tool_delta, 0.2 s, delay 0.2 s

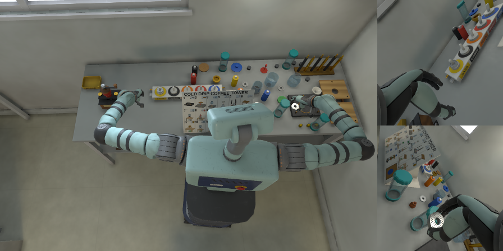R 591 1213 640, 0 100 0, -59 0 81, 34, tips 14 16 104, 18 62 105, 4 63 105. L -303 1277 726, 0 100 0, -22 0 -98, 51, tips 13 -8 105, 18 -71 106, 4 -71 105. Base. Camera 1419, -1 92 40, 100 1 0

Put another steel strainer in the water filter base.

R501500499500500500485t501510498i500494499m500497499 L500500500500500500501t500500500i500499500m500500500 B493481625
